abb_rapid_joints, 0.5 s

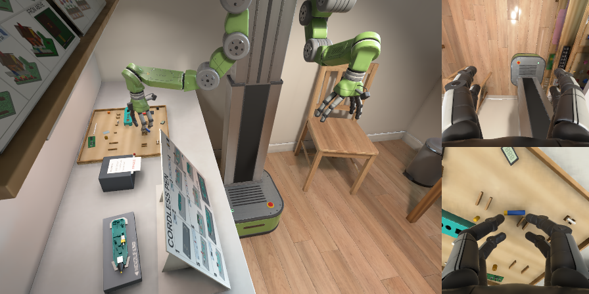R joints 101 -6 31 70 141 117 6, 4 -585 47, 0 0 -100, 84 55 0, 35, tips 19 -25 147, 18 25 147, -18 26 147, -18 -26 146. L joints -5 -58 91 83 111 158 -154, 347 172 253, 0 0 -100, 0 -100 0, 126, tips 18 74 147, 18 -74 147, -18 -74 147, -18 74 147. Torso joints 824. Base. Camera 1040 -466 734, -75 20 -63, 21 98 5
T_ROB_R: MoveAbsJ [101.2,-5.8,31.0,70.1,140.5,117.5,6.0], vmax, fine, tool0;
T_ROB_R: g_MoveTo 34.7;
T_ROB_R: Set_thumb [18.5,-25.5,146.9];
T_ROB_R: Set_index [18.4,25.2,146.7];
T_ROB_R: Set_middle [-18.4,25.8,146.6];
T_ROB_R: Set_ring [-18.4,-25.7,146.4];
T_ROB_L: MoveAbsJ [-5.3,-58.2,91.2,83.5,111.2,158.1,-153.6], vmax, fine, tool0;
T_ROB_L: g_MoveTo 126.1;
T_ROB_L: Set_thumb [18.4,74.0,146.6];
T_ROB_L: Set_index [18.4,-74.1,146.5];
T_ROB_L: Set_middle [-18.4,-74.1,146.5];
T_ROB_L: Set_ring [-18.4,74.1,146.5];
Set_torso [824.2];
Set_base [0.0,0.0,0.0];

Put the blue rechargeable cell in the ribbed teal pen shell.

T_ROB_R: MoveAbsJ [101.3,-4.8,28.3,69.1,143.3,112.8,8.0], vmax, fine, tool0;
T_ROB_R: g_MoveTo 35.0;
T_ROB_R: Set_thumb [18.5,-25.7,147.0];
T_ROB_R: Set_index [18.4,25.3,146.7];
T_ROB_R: Set_middle [-18.4,25.0,146.5];
T_ROB_R: Set_ring [-18.4,-25.8,146.3];
Set_base [-0.1,0.0,0.0];
